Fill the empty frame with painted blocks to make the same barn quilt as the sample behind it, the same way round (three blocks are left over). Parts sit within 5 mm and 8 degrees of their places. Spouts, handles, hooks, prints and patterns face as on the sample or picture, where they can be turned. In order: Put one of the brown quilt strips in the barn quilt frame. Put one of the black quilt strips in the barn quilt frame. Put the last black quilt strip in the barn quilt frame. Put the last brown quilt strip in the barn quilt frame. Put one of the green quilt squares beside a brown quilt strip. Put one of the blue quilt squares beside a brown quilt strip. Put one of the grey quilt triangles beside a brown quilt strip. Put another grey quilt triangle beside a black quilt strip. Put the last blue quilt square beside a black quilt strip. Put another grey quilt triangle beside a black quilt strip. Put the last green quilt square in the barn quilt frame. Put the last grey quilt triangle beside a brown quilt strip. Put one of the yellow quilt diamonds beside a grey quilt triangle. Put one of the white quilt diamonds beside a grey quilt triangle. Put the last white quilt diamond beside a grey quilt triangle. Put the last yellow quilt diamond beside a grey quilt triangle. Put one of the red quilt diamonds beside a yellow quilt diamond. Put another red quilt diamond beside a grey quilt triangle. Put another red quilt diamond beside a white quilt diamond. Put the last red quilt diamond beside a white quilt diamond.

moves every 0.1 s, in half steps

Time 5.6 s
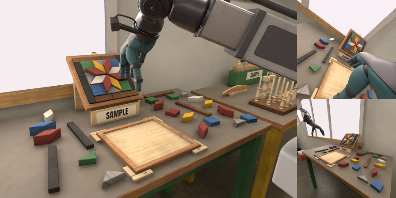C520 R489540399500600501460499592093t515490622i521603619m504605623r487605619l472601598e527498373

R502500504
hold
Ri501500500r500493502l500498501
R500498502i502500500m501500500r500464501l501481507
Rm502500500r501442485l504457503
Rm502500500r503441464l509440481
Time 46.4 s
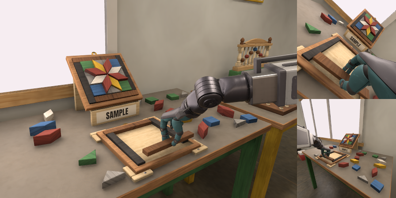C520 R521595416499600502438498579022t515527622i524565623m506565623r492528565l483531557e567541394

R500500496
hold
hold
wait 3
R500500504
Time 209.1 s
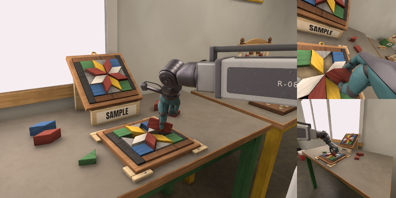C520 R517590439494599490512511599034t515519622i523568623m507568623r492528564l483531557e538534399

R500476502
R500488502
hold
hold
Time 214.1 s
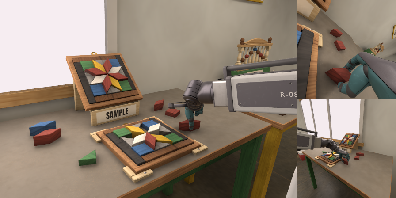C520 R550602465519597515507484598034t516519622i524568623m507567623r492528564l483531557e556550410

R502504502
hold
hold
R500502502t500513497i499495499m499495498
Rt500504500i500498500m500498500r500500499
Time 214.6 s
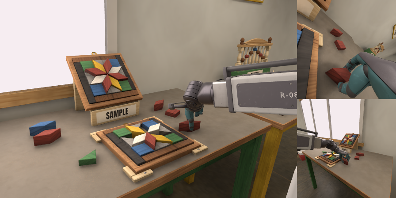C520 R550602465519597515507484598034t516519622i523568623m507568623r492528564l483531557e556550410

Rt500499500i500501500m500501500r500500501
Rr499500500
Ri500501500m500501500r500500499
Rt500499500i500501500m500501500r500500499
Rt500497500i500503500m500503500
R500494502t500494500i500508500m500508500r500500503l500500503
R502476502t500493500i500512500m500512500r500499505l500500505
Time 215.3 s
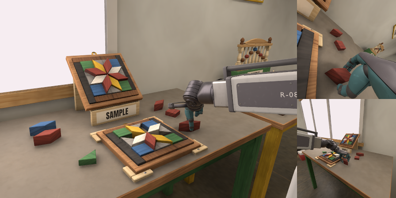C520 R550601465519597515507484598048t516513622i524575623m507575623r493528566l483531558e556550410

R502460502498500502500t499492500i500513500m500513500r499501508l500501509
R502462502494502508500t499495500l500501506
R502472502491502512500t500498500r499501504
R502484502487502517500t500501500r500501503l500501502
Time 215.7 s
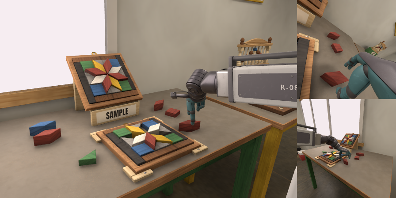C520 R550594464514598511509488599064t515507622i524586623m507585623r492529573l482532565e558542411

R502494504485502519500t500502500m499501500r500501503l500501502
R502500504487504519500l500501502
R502500502491504514500r500501503l500500505
R502500502494502508500l500500504
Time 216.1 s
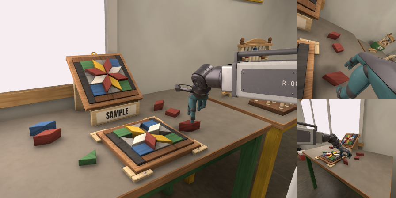C520 R550594464500600501512499599063t515509622i524586623m506586623r492531578l482532569e562539415

R500500502l500500502
Rl500500501
hold
R500502502t500502500m500498500
R500516502t500505500i500497500m500495500
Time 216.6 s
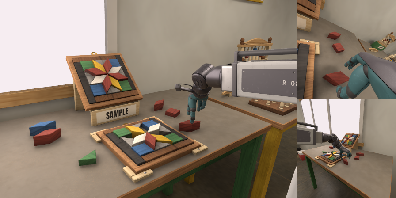C520 R549594464500600501512499599061t515510622i524586623m506585623r492531579l482532570e562539415

R502528502t500509500i500493500m500492500
R502526502t500511500i500491500m500490500
R500520502i500491500m500489500
R500512502t500505500i500492500m500495500
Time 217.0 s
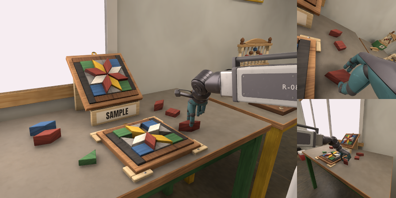C520 R549599464500600500512500599039t515520622i524575623m506573623r492531579l482532570e562543415

Rt500504500i500492500m500495500
Rt500494500i500497500m500499500
Rt500499499i500496499m500496499r500500498l501500499
Rt501507498i499494499m500494498r500499496l501499496
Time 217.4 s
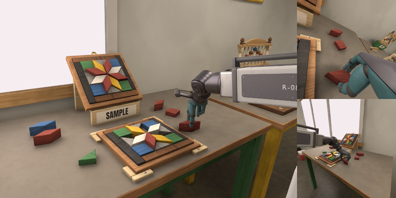C520 R549600464500600501512499599036t515519622i524570623m506570623r492531578l482532570e562544415

Rt501516496i499490498m500490497l502499496
Ri499489499m500490498r500499496l502499496
Rr500499496l501499496
Rr500499496l501499496
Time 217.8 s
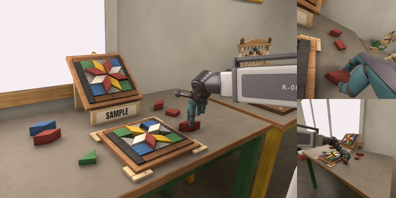C520 R549599464500600501512499599033t515519622i524567623m506567623r492529573l484530564e562544415

Rr500499496l501499496
R500498500t501514497i499492498m500493498r500499496l501500497
R498480500t501513497i499493498r500499496l500500498
R494462496t501512498m500494498r500499496l500500498
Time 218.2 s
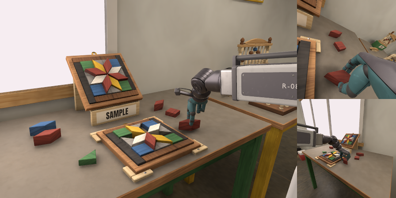C520 R549596464500600501512499599033t515519622i524567623m507567623r492528569l484530560e562542415

R479456485r500499496
R463458472t501516497m499493498r500500496l500501499
R446464458500502500500t501517496l500501499
R434470449500504500500l500501499
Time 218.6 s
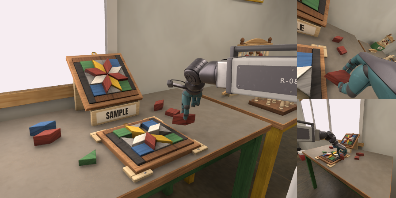C520 R539588456500600501513499599033t515519622i524567623m506567623r492528566l483531557e556535409

R428478445500504500500t501516496i499492498m500492497r500501498
R425482443
R430490447500502502500
R438496453t501515497i499492499r499500498
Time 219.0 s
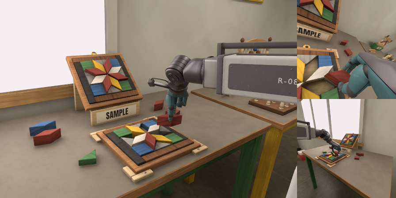C520 R524584444500600502516498599033t515519622i524567623m506567623r492529565l483531557e543532399

R450500462
R465502472
R481502487
Rt501514497m500493498
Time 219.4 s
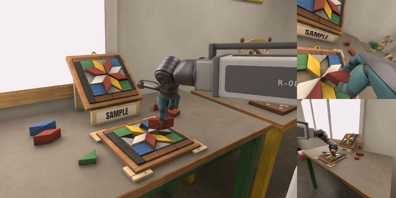C520 R517585439500600502516498599033t515519622i523567623m506567623r492528564l483531556e536532394

Rt501513498i500493499
Rt501512498i500494499m500494498
Rt501511498
R500508502t501510498i499495499m499495498
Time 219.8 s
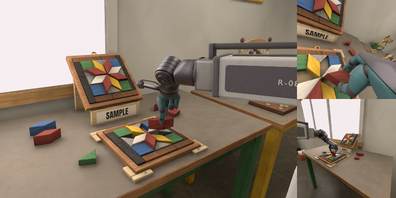C520 R517585439499600502516498599034t515518622i524567623m507567623r492528564l483531556e536532394

R502516504t501509498i499496499
R502522504
R502526504t501512498i499495499
R500530502t501516497i499493499m500494498
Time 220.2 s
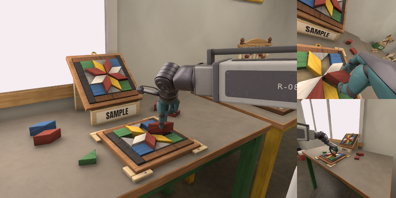C520 R517590439500600502515498599034t515518622i524567623m506567623r492528564l483531556e536536394

R502530502t501517496m500493497
R502524502i499492498
R502520502t501514497
hold
